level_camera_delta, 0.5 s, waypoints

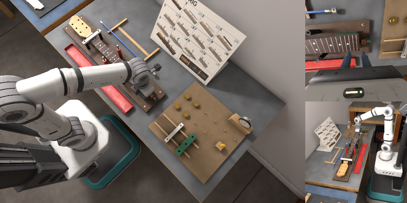R -58 800 299, 0 100 -1, 70 -1 -71, 31. Camera 891, -2 95 31, 100 2 0

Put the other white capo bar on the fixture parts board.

R367479658501500501500
